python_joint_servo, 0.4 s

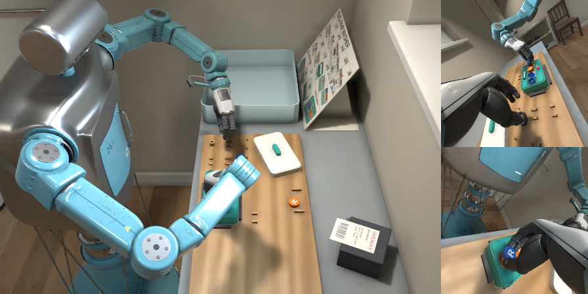R joints 69 31 -70 92 101 -82 -70, 416 -80 101, -1 -1 -100, -56 83 0, 24, tips 16 25 124, 24 65 125, 6 64 125. L joints 64 68 -73 115 104 -39 -33, 426 187 129, 0 -24 -97, -43 88 -22, 33, tips 15 -23 125, 24 -71 125, 6 -71 125. Torso joints 307. Base. Camera 513 -891 1067, -7 73 -68, 100 5 -5
right.servo_j([1.204, 0.538, -1.226, 1.602, 1.756, -1.424, -1.215])
right.gripper.move(0.024)
right.move_thumb(0.016, 0.025, 0.124)
right.move_index(0.024, 0.065, 0.125)
right.move_middle(0.006, 0.064, 0.125)
left.servo_j([1.120, 1.194, -1.271, 2.008, 1.811, -0.685, -0.573])
left.gripper.move(0.033)
left.move_thumb(0.015, -0.023, 0.125)
left.move_index(0.024, -0.071, 0.125)
left.move_middle(0.006, -0.071, 0.125)
torso.move(0.307)
base.move(0.000, 0.000, 0.000)

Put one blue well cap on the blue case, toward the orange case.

right.servo_j([1.276, 0.179, -1.287, 1.263, 1.755, -1.589, -1.500])
right.gripper.move(0.009)
right.move_thumb(0.017, 0.039, 0.120)
right.move_index(0.023, 0.059, 0.123)
right.move_middle(0.006, 0.057, 0.122)
left.servo_j([1.121, 1.193, -1.272, 2.009, 1.809, -0.684, -0.570])
left.move_index(0.024, -0.071, 0.126)
left.move_middle(0.007, -0.071, 0.126)
